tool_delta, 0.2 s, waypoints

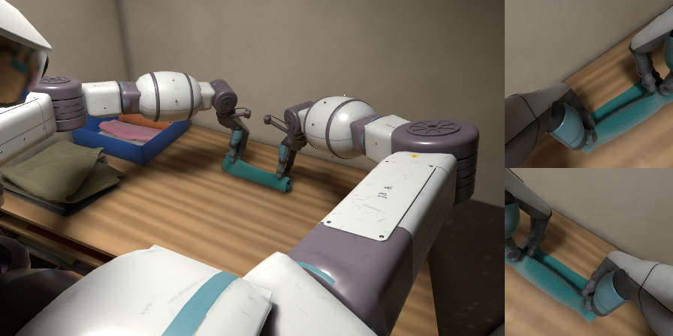R 155 620 844, -18 95 -26, 32 30 90, 0, tips 21 44 154, 30 64 155, 6 63 154. L -10 619 921, -7 95 -30, -44 -30 -85, 5, tips 21 -41 154, 30 -66 155, 6 -67 154. Base. Camera 683, 5 58 81, 100 -9 0

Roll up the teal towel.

R499513501508501502500t501516495i499489496m500497499 L498488500491501497495t501484495i500509497m500504498 B500500500
